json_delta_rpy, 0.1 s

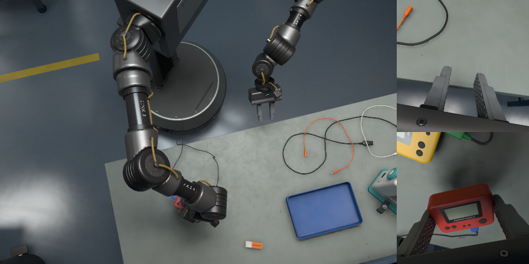R 427 -559 62, -34 -2 -94, 7 -100 -1, 74. L 522 -142 86, 47 -53 -70, -75 -67 1, 32. Camera 495 -575 1436, -12 18 -98, 86 52 0

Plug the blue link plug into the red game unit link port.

{"right": {"position": {"x": -1.8, "y": -21.7, "z": -4.7}, "rotation": {"roll": 0.0, "pitch": 0.0, "yaw": 3.4}, "grip": 0.58}}
